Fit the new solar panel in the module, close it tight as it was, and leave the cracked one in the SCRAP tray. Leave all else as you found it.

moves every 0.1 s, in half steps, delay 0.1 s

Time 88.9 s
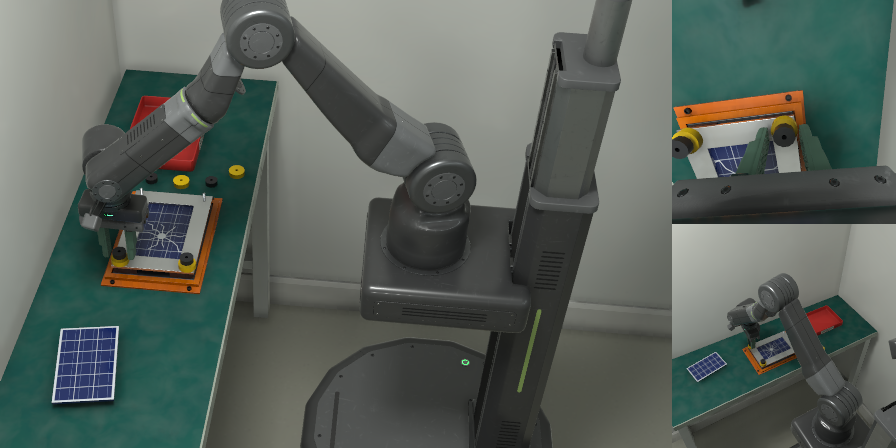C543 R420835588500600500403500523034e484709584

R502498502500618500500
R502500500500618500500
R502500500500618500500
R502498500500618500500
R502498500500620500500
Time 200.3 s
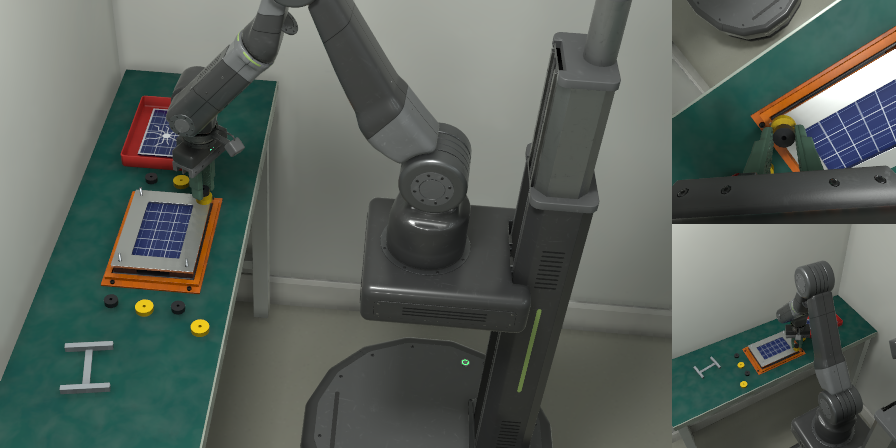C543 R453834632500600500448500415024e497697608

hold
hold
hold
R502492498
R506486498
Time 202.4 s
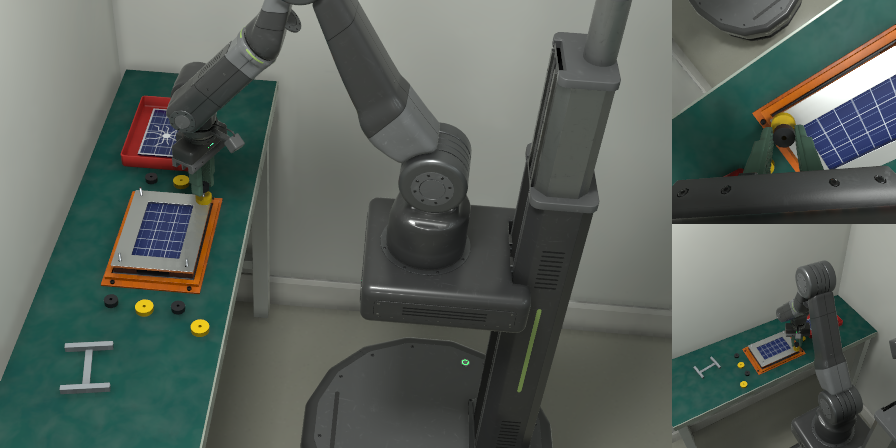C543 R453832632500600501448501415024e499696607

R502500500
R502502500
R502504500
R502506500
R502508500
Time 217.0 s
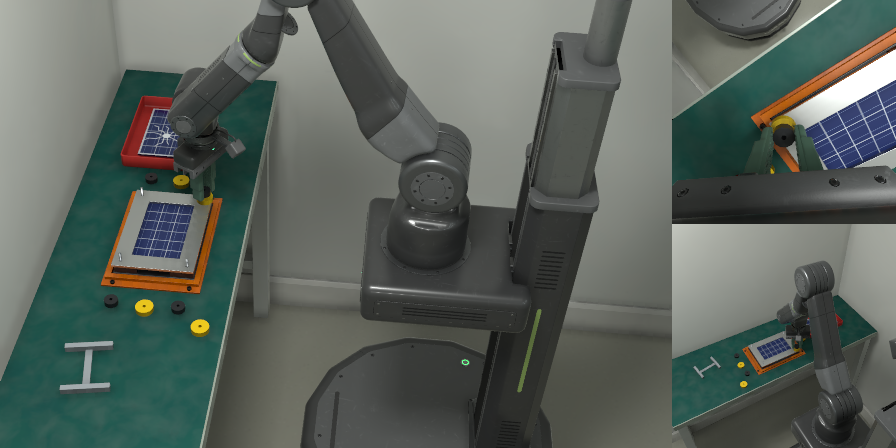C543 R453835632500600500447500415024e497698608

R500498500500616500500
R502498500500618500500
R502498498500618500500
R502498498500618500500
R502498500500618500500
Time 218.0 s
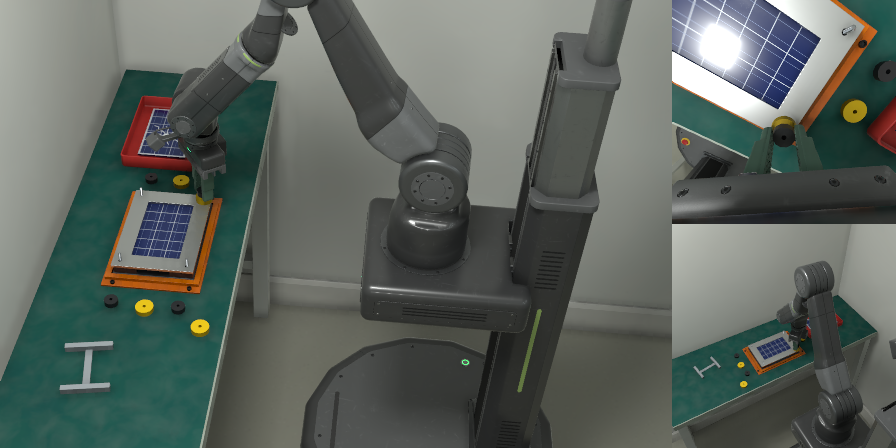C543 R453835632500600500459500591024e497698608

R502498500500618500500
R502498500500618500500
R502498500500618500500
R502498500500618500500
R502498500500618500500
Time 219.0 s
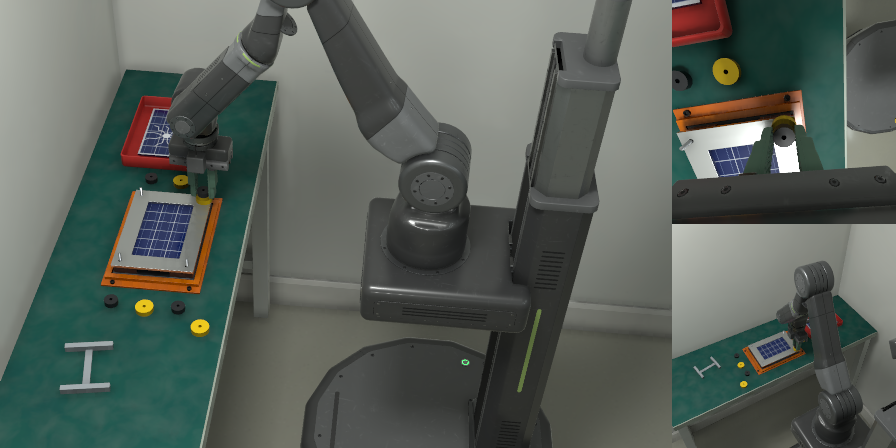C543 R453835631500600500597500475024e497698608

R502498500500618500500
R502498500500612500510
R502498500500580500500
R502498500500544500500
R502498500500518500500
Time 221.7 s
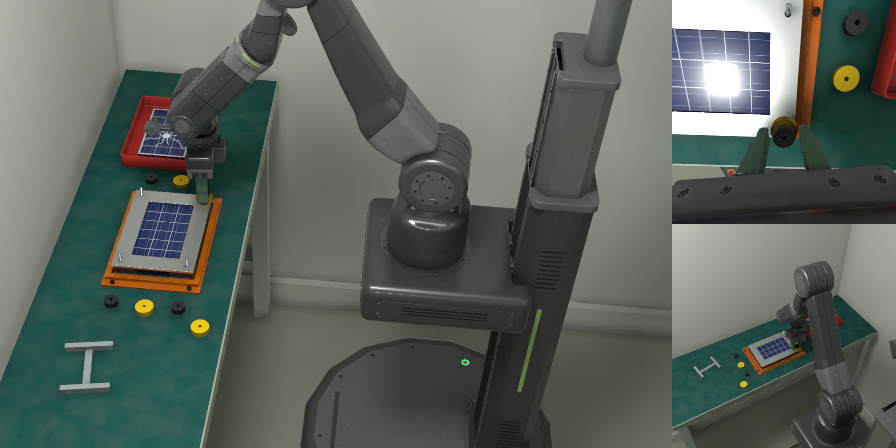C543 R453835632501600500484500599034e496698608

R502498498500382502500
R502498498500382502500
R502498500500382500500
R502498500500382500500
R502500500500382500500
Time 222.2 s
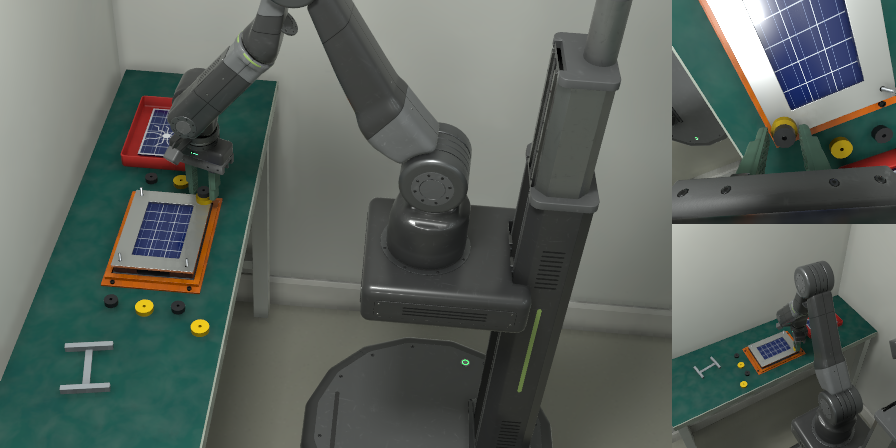C543 R453835632500600500404500529034e497698608

R502500500500382500500
R502498500500382500500
R502498500500388502483
R502498500500420502500
R502498500500456500500
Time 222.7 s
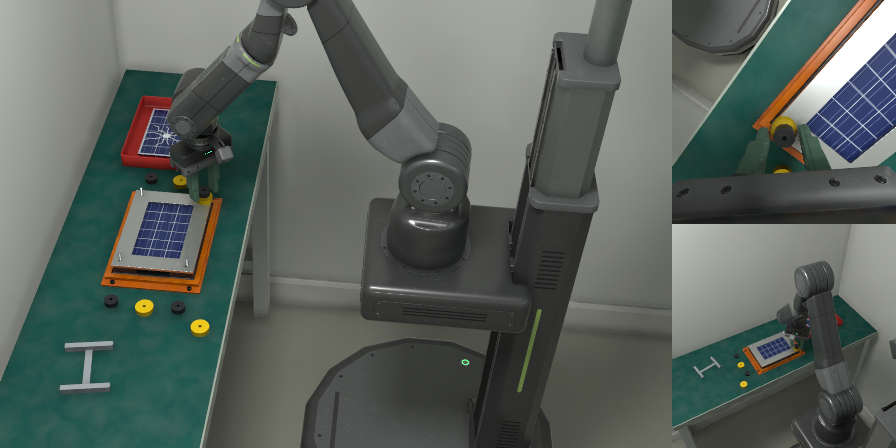C543 R453835632500600500431500427034e497698608

R500498498500482500500
R502500498500494500500
R502500500
hold
hold
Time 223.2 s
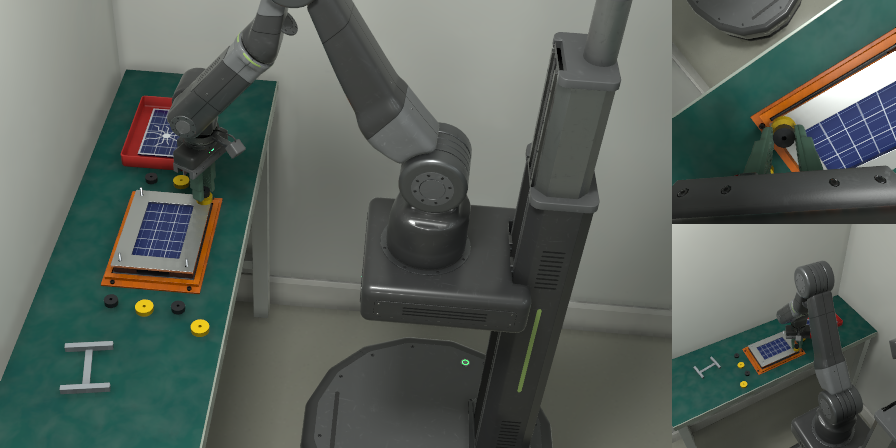C543 R453835632500600500448500415024e497698608

R502500500500500500504
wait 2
R502500500500550500500
R502500500500600500500
R502500500500618500500
R502500500500618500500
R502500500500618500500
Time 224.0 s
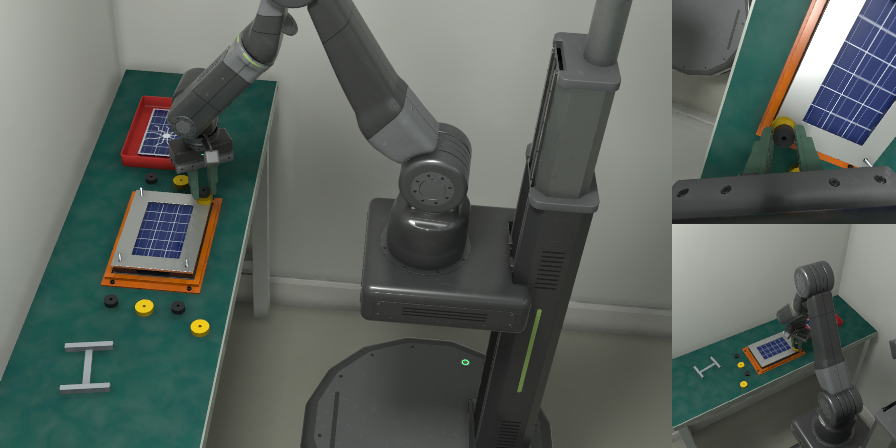C543 R453835631500600500405500469024e497698608

R502500500500618500500
R502500500500618500500
R502500500500620500500
R502500500500620500500
R502500500500618500500
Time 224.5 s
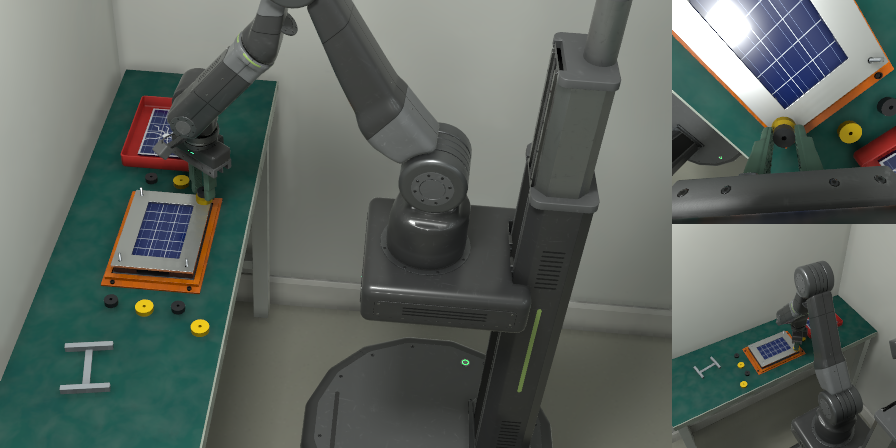C543 R453835632500600500431500573024e497698608

R504500500500618500500
R504500500500618500500
R502500500500618500500
R502500500500618500500
R502500500500618500500
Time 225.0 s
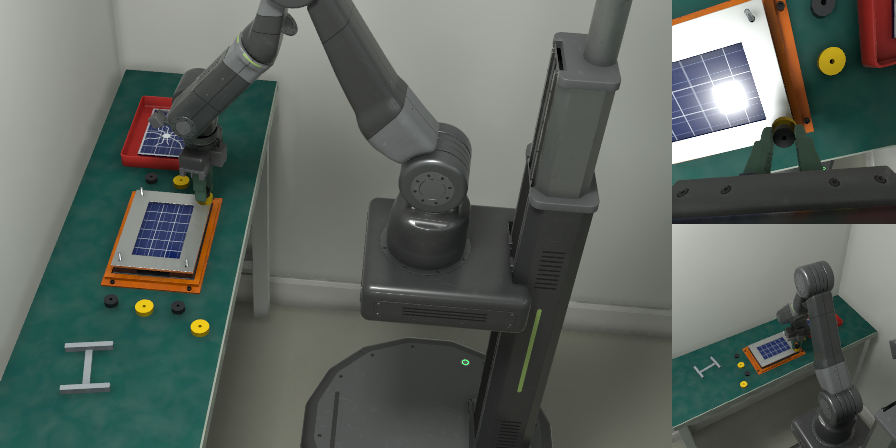C543 R453835632500600500535500594024e497698608

R502500500500618500500
R502500500500620500500
R502500500500620500500
R502500500500618500500
R502500500500618500500
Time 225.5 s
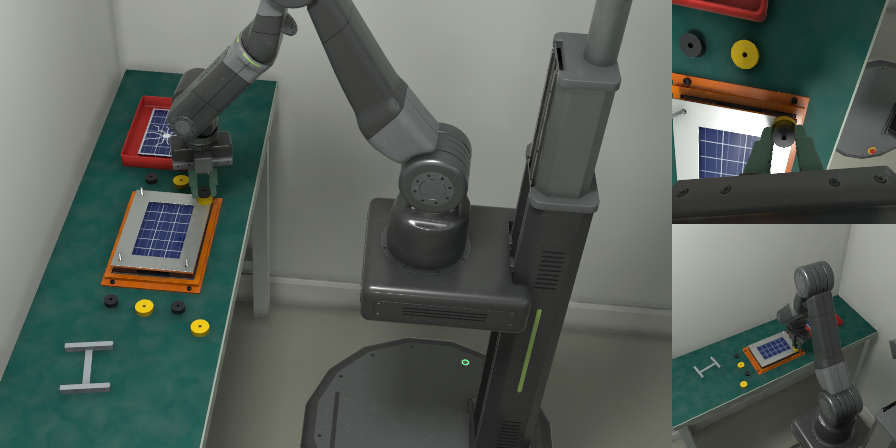C543 R453835632500600500600500508024e496698608

R502500500500618500500
R502500500500618502500
R502500500500618502500
R502500500500612500510
R500500500500580500500
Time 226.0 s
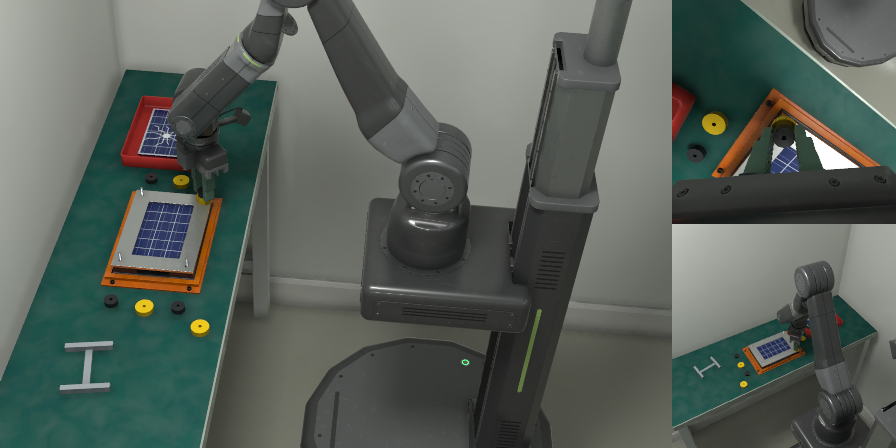C543 R453835632500600500551500414024e497698608

R500500500500544500500
R500500500500520500500
hold
R502498498
hold
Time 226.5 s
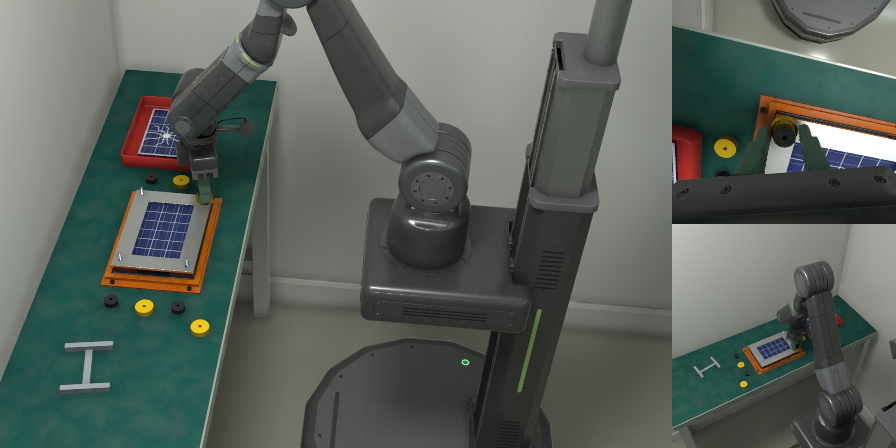C543 R453835632500600500522500403034e496698608

hold
hold
R502498500500452502500
R502498500500404502500
R502498500500388500500
R502500500500386500500
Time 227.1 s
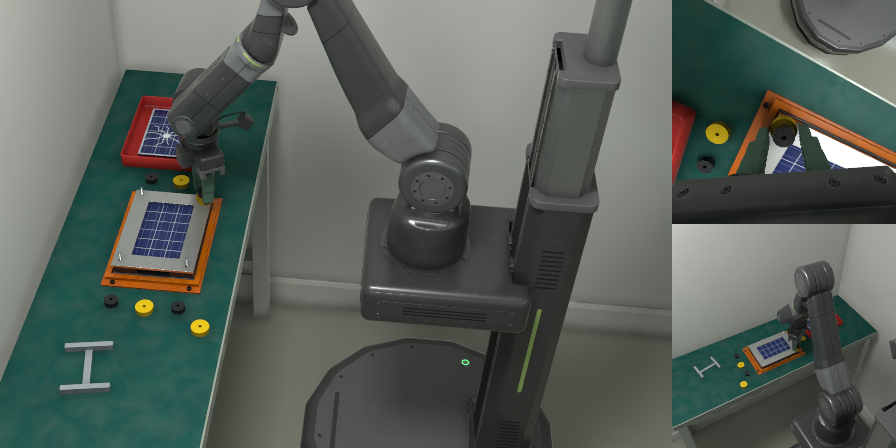C543 R453835631499600500555500417034e497698608

R502500500500386500500
R502498500500386500500
R502498500500386500500
R502498500500386500500
R502498498500386500500
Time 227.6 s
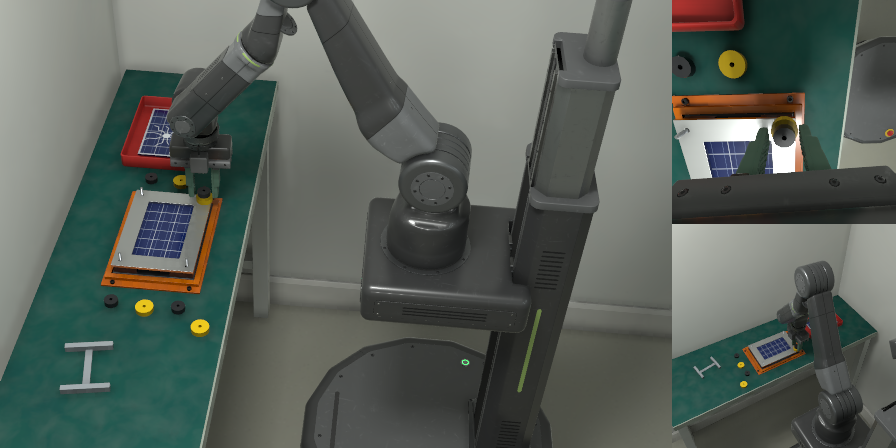C543 R453835632500600499600500509034e496698608

R502498498500386500500
R502500500500386500500
R502500500500388500500
R502498500500388500500
R504498500500386500500
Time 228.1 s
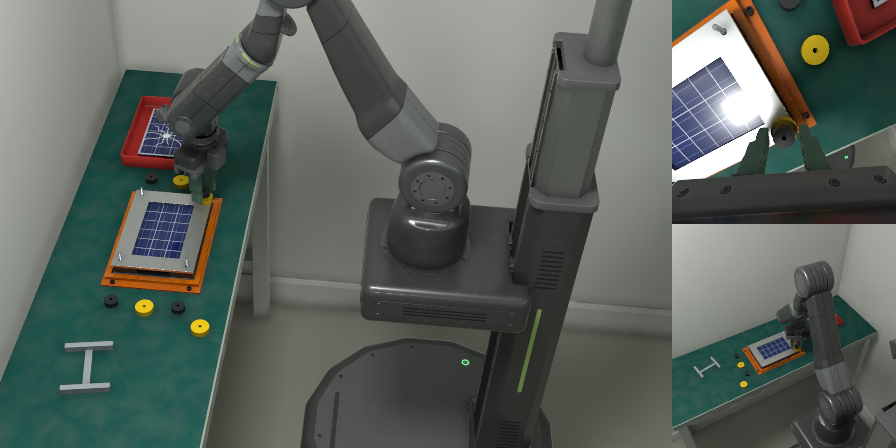C543 R453835632501600500539500592034e496698608

R502498500500386500500
R502498500500386500500
R502500500500386500500
R502500500500394500466
R502498500500430500500
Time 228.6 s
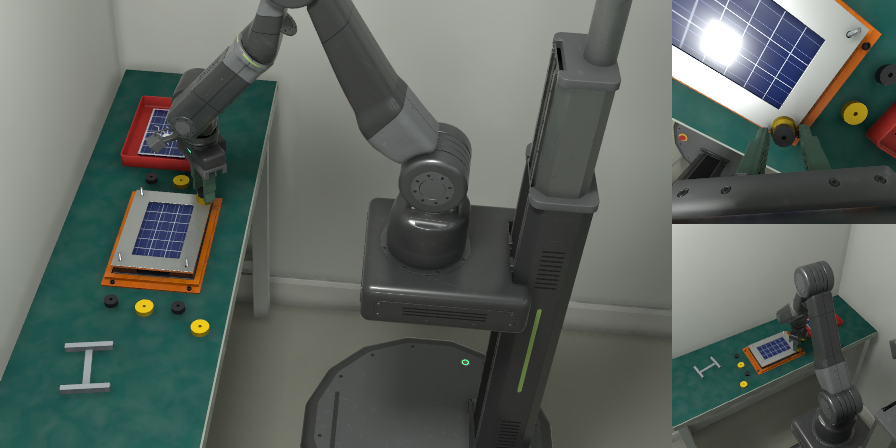C543 R454835632501600500437500577034e496698608

R502498498500470502500
R502498498500492502500
R502498500500498500500
hold
hold
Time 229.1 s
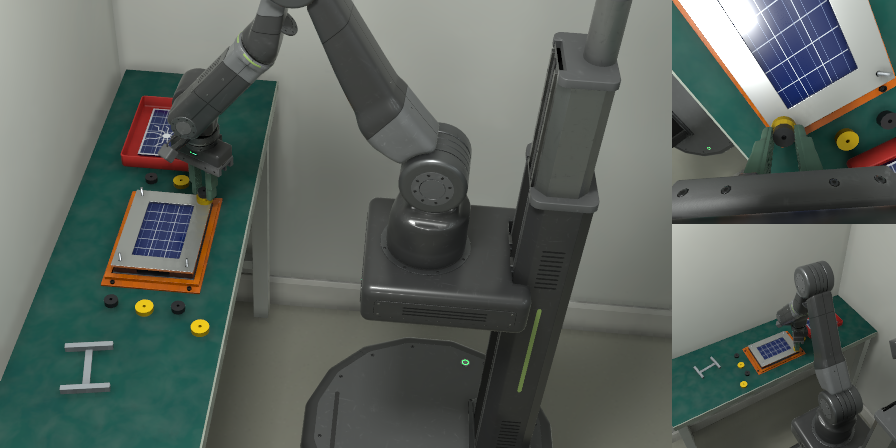C543 R454835632500600500415500553023e496698608

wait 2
R502498500500546500500
R502500500500590500500
R502500500500606500500
R502500500500606500500
R500500500500606500500
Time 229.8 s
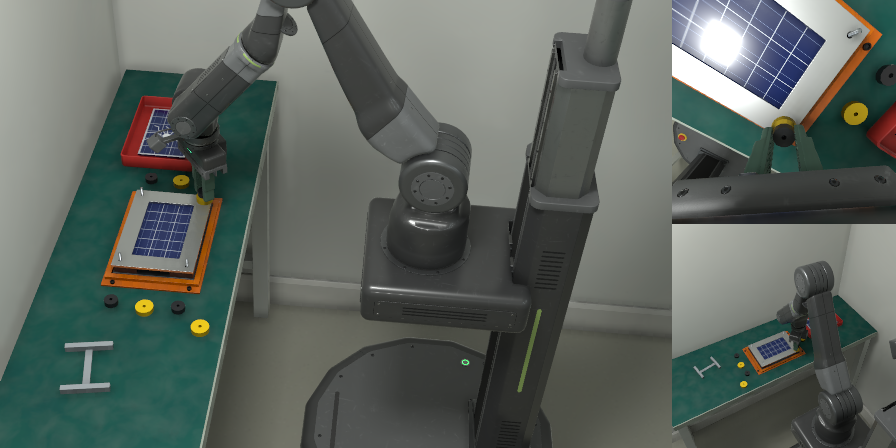C543 R454835632501600500454500589023e496698608

R500500500500608500500
R502500500500608500500
R502500500500608500500
R502500500500608500500
R502500500500606500500
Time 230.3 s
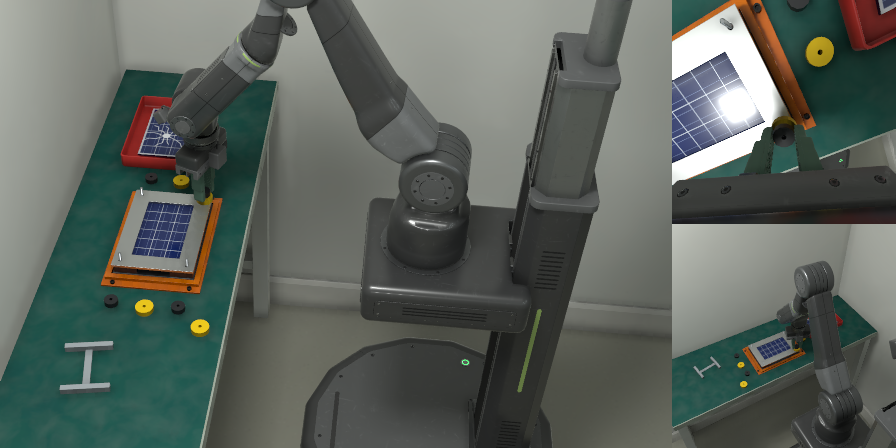C543 R454835631500600500551500586023e496698608

R502500500500606500500
R502498500500608500500
R502500500500608500500
R502500500500608500500
R502500500500608500500
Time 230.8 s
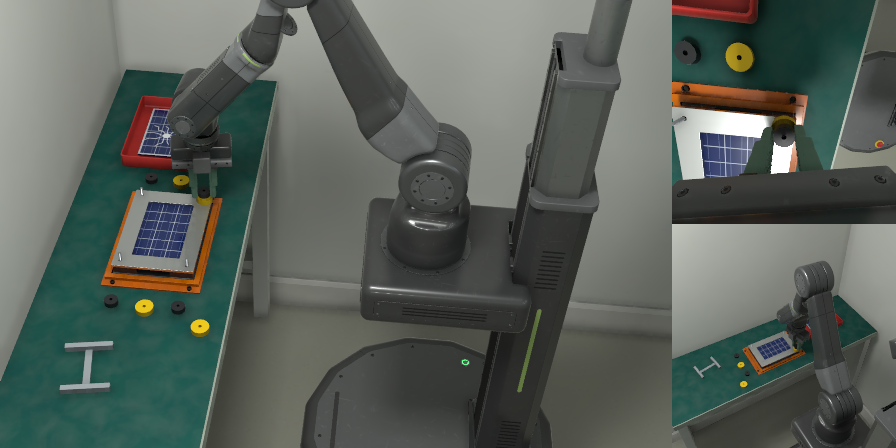C543 R453835631500600499600500501023e496698608

R502498500500606500500
R504500500500606500500
R502500500500604500500
R502500500500588500500
R502498500500568500500
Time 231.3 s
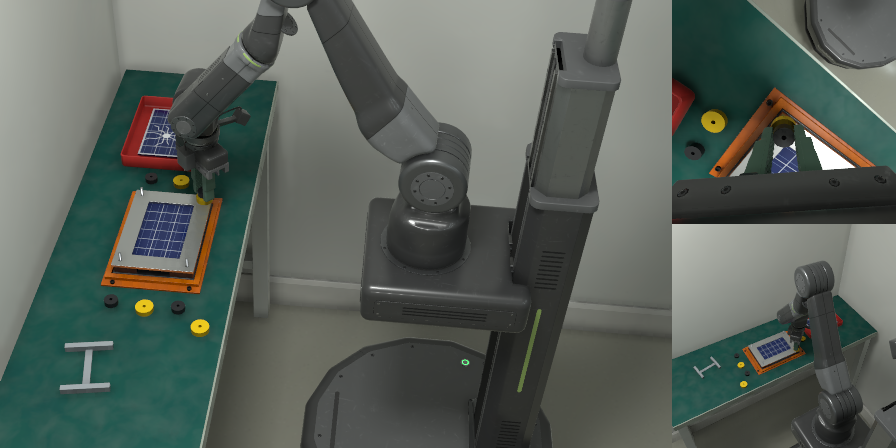C543 R453835632500600500555500417022e497698608

R502498500500550500500
R502498500500534500500
R502498500500520500500
hold
hold
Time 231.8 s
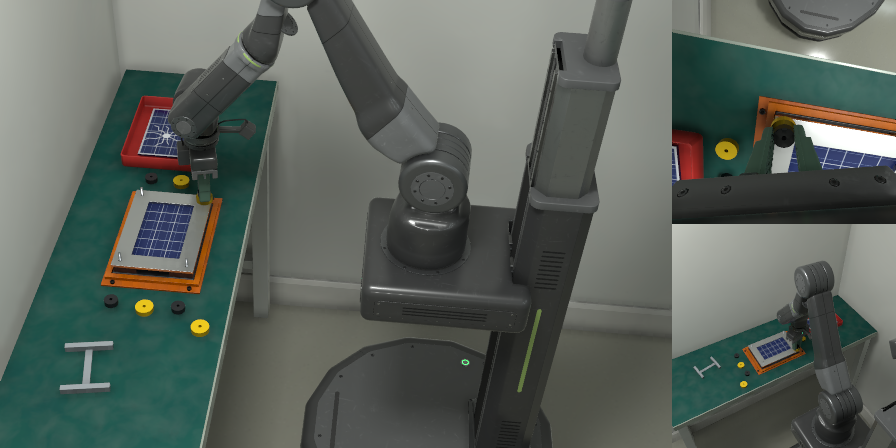C543 R453835631500600500518500402022e497698608

R502498500500502500524
hold
hold
hold
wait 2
R502496500500498500500
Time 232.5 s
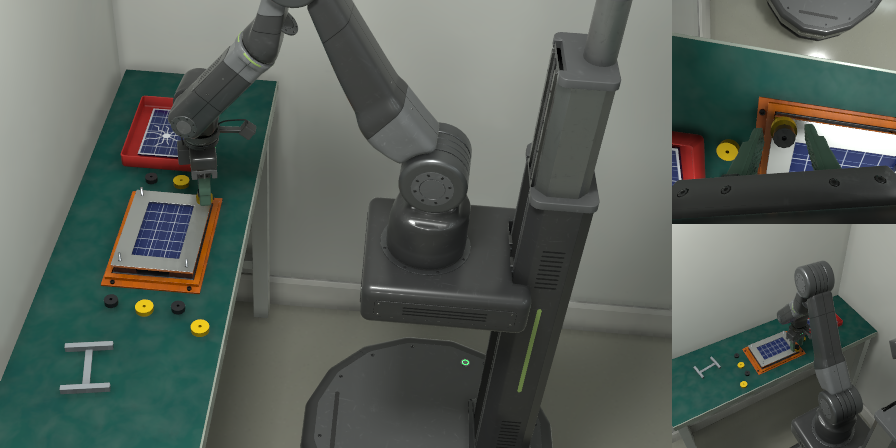C543 R454835632500600500516500401046e497698608

R502480500500480500500
R500462496500456500500
R496464480500426500500
R490478460500404500500
R481490438500394500500
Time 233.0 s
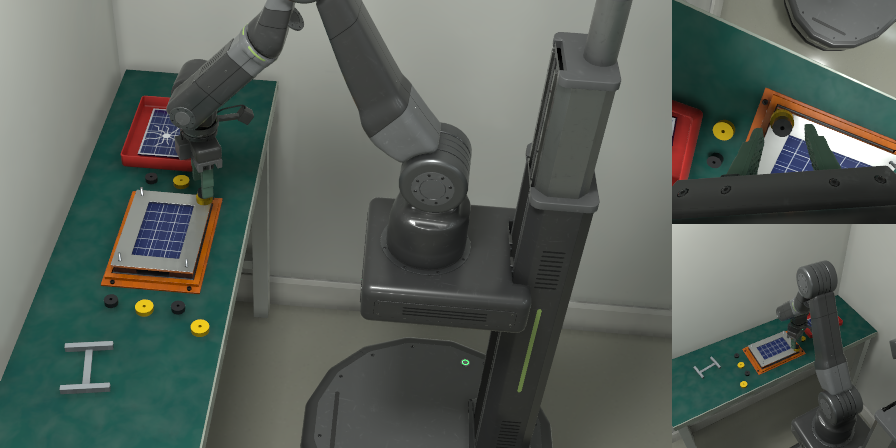C543 R453829630500600500548500412046e501695606

R475496420500392502500
R473500412500392500500
R473500410500392500500
R473500410500392500500
R475498410498392500500
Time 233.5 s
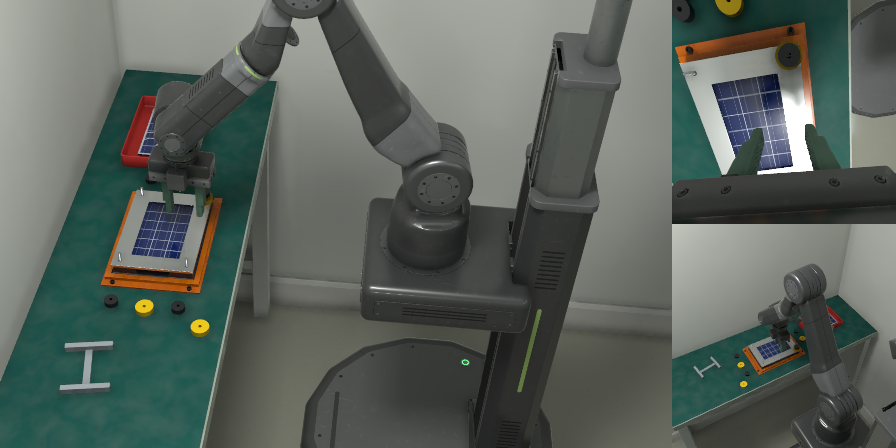C543 R446828609500600500600500495046e500695595

R475498410498394500500
R473498410498394500500
R473500410500392500500
R473506412500392500500
R475524416498392500500
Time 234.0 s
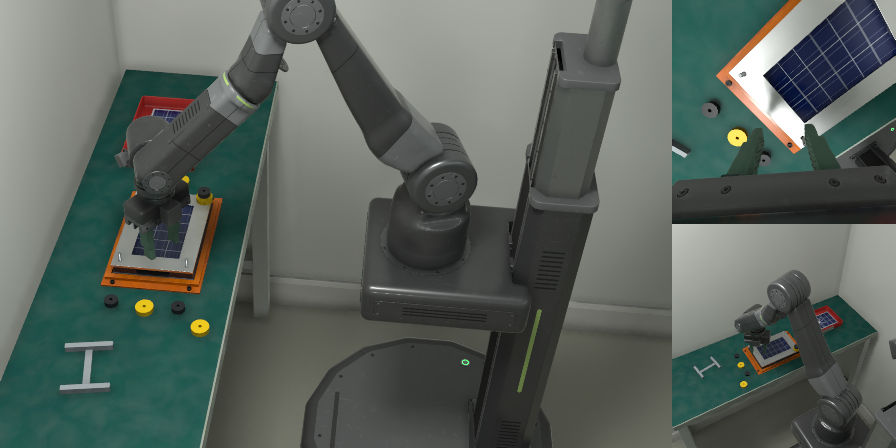C543 R439828584500600500556500583046e497698582

R477540422498396500500
R483542442498418500500
R492532466498442502500
R498516486500470502500
hold
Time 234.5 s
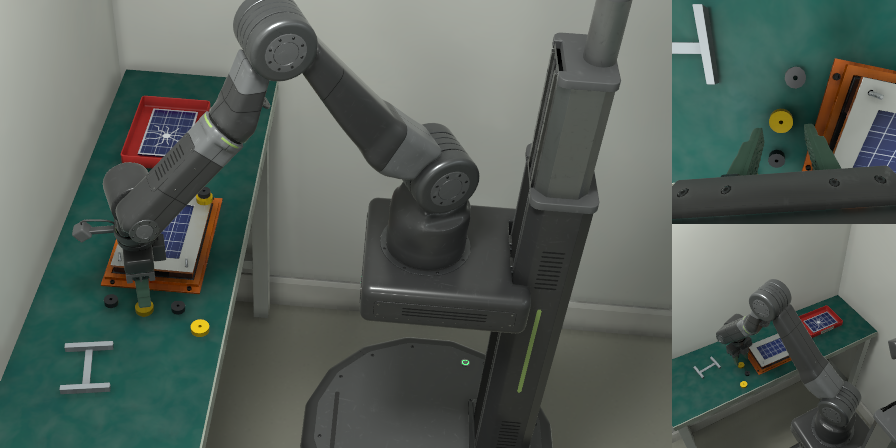C543 R433838566501600500476500597046e490706571

hold
R502498502498500500500
hold
hold
hold
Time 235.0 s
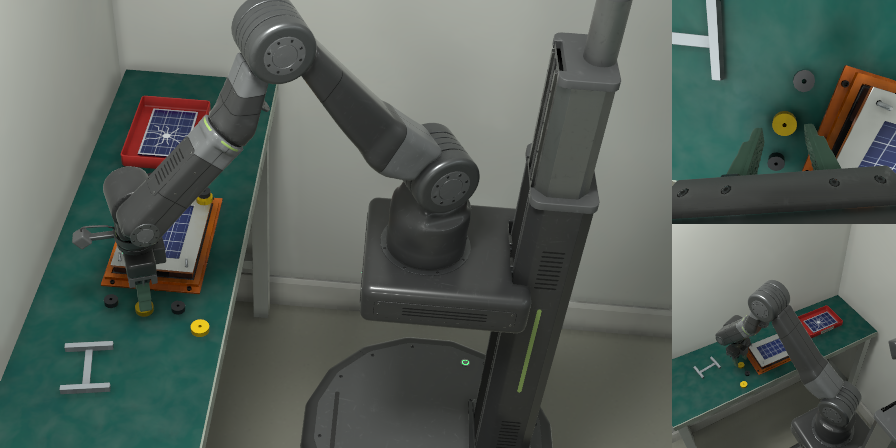C543 R433838565500600500472500596046e490707571

hold
hold
R502498504
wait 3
R502512500
R500526500
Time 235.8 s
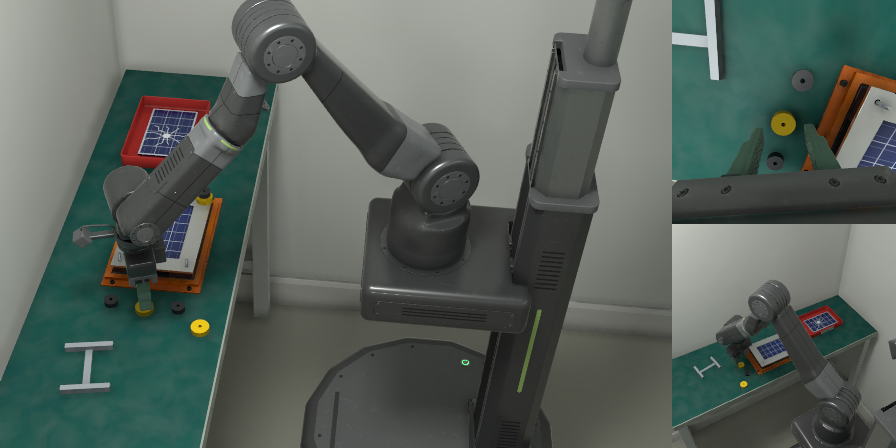C543 R433838566500600500472500596046e490706571

R500532500
R500528500
R502518500
R502506500
hold
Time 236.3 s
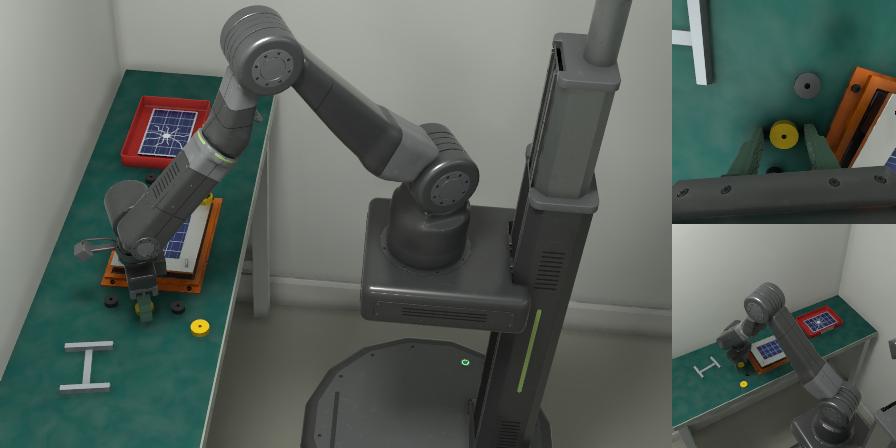C543 R433845565501600500472500596046e486711569

hold
R502498502500500500478
hold
hold
hold
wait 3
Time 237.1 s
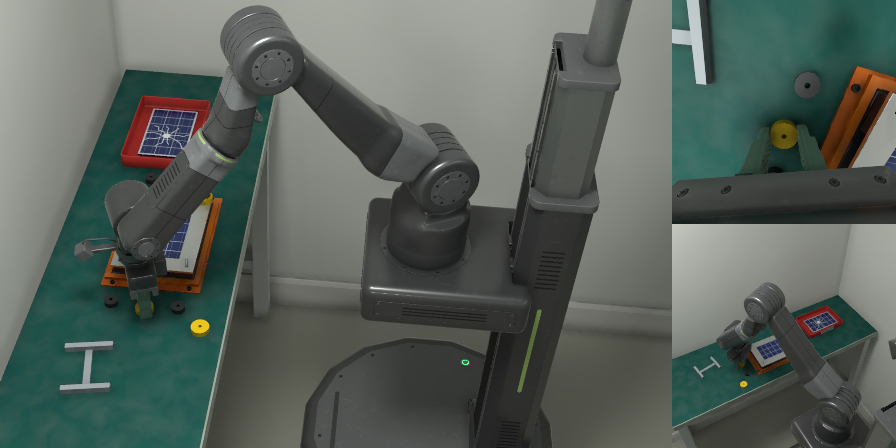C543 R433845565501600500472500596029e486711569

hold
R492476510500488502500
R482452524500474502500
R468434542500456500500
R457430556502438500500
R449450565500430500500
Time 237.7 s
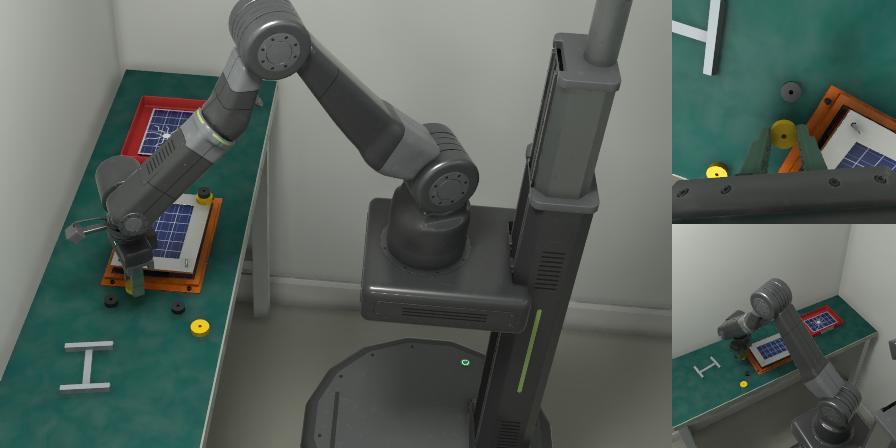C543 R427835572500600500448500586029e488707574

R451478562500432500500
R462496548500448500500
R478502530502466502500
R490502514502484502500
hold
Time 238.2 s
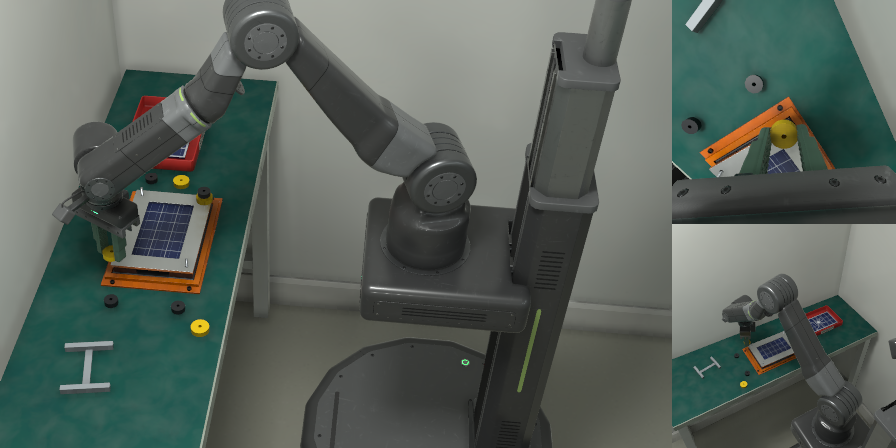C543 R417831584500600500415500552029e485708582

hold
hold
R508498508
R512500516
R514504520498500500500
R512508518
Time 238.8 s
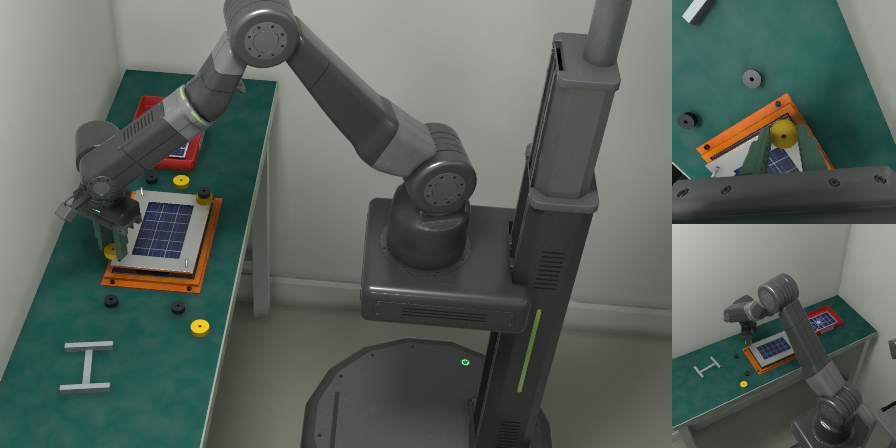C543 R418831586500600500415500552029e485708583

R508506512
hold
hold
hold
R502500500
R502502500
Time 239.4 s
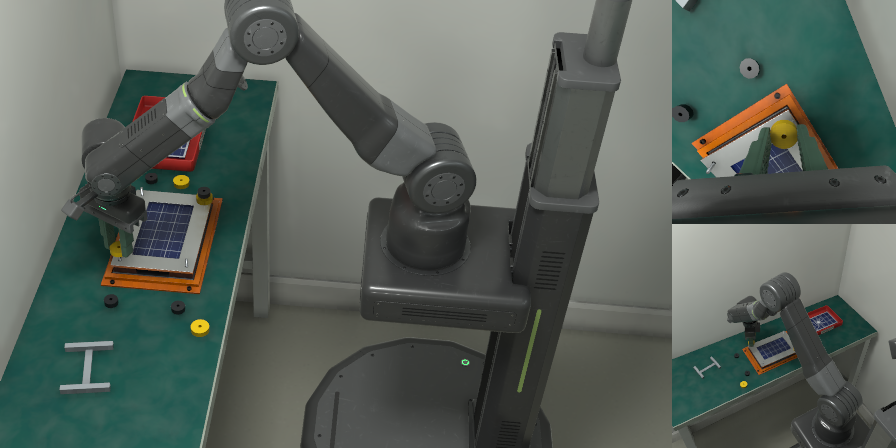C543 R419832589500600500415500552029e485708584

R502506500
R500508500
R500510500
R502510502
R502510502
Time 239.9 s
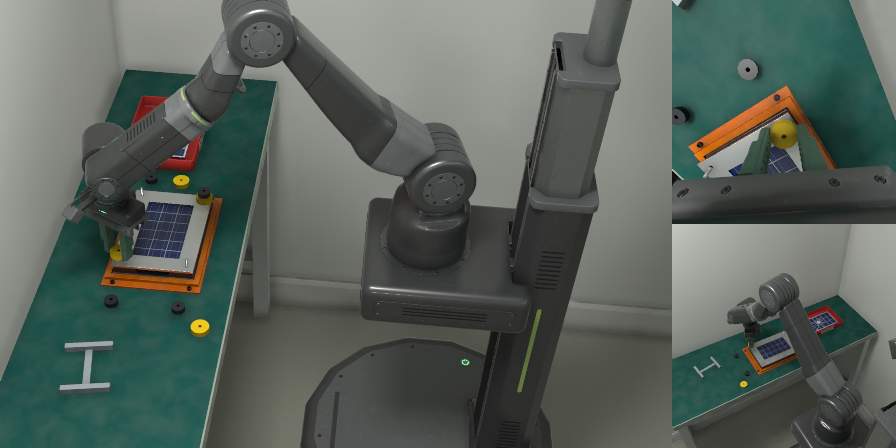C543 R419835588500600500415500552029e484709584

R502510500
R502510500
R502510500
R502508502500500500517
hold
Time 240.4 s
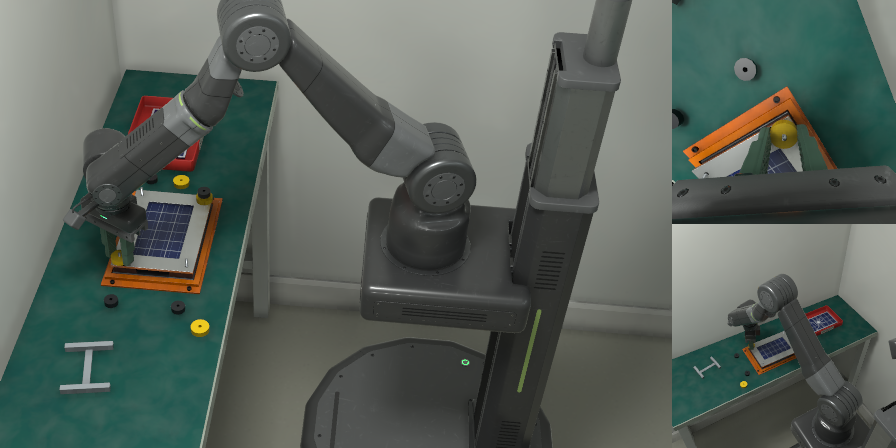C543 R419838589500600500415500552029e482710584

R502498500
hold
hold
hold
hold
hold
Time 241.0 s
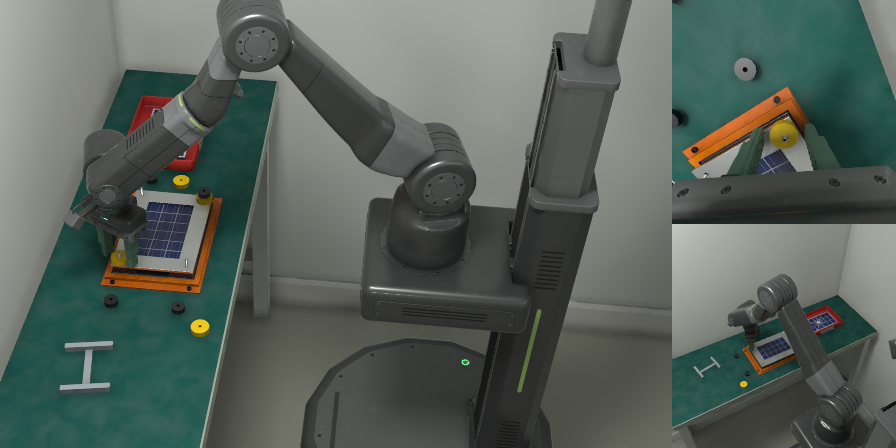C543 R420838589500600500415500552046e482711584

R500478502500482500500
R500458500502458500492
R502458494502434500500
R502474484500412500500
R498488464500402500500
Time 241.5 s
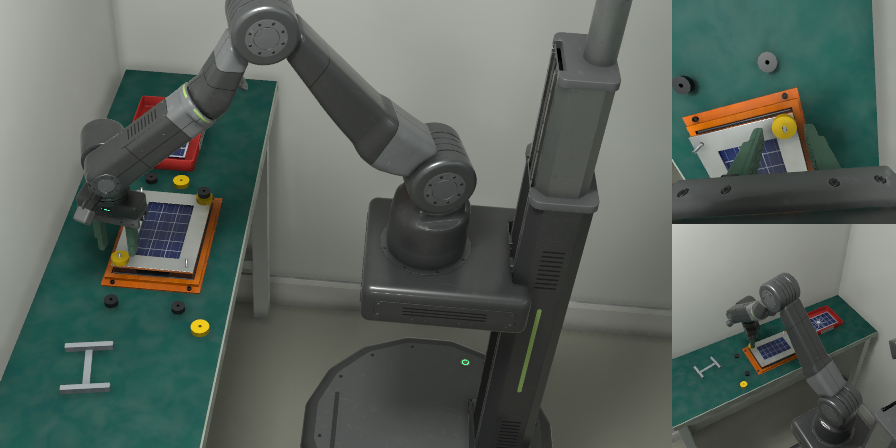C543 R419831588500600501401500516046e485708584

R495498442500400500500
R495514428500402500500
R497528428498406500500
R497534444498424500500
R498530466500448502500
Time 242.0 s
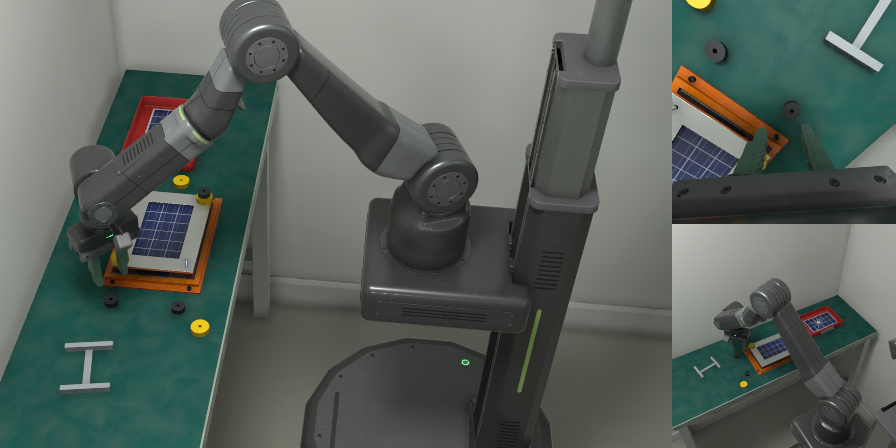C543 R418834571500600500427500432038e485710576

R500516486500474502500
hold
hold
R502510502
R504524500
